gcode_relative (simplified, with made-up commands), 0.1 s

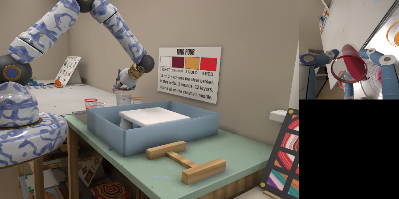R 516 146 146, 0 89 -46, 1 -46 -89, 45, tips 0 -31 146, 27 16 146, -26 15 146. Base. Camera 5 -863 290, 56 81 -18, 83 -56 4

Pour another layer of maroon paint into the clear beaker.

G91 G1 X0.2 Y0.9 Z-0.6 A-3.9 B0.1 C0.0 S31.1
